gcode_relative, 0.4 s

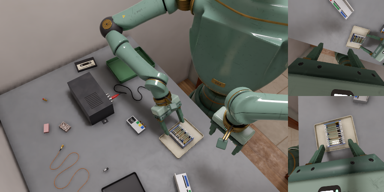R 390 -67 43, 14 53 -83, 96 -26 0, 75. L 441 123 217, -1 1 -100, -26 -97 -1, 80. Base. Camera 858 106 947, -47 -32 -82, -56 83 0

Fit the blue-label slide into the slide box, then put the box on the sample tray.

T1 G91 G1 X-4.4 Y-14.2 Z63.4 A0.1 B0.1 C-0.1 S95.8
